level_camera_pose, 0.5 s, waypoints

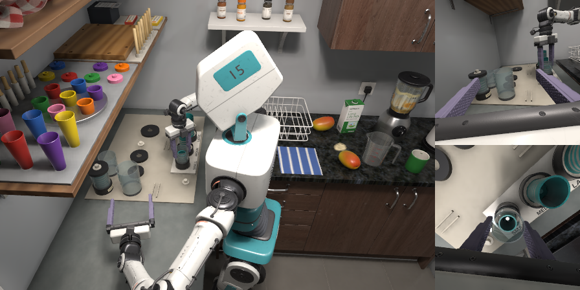R -161 997 1144, 1 100 0, 79 -1 61, 68. L -313 917 770, -19 0 98, 98 0 19, 128. Base. Camera 1105, 1 64 77, 100 -1 0
R460749536501600500579499561068 L422729443481500598598500519128 B500500500

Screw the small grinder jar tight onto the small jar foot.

R460749536500600500592500460064
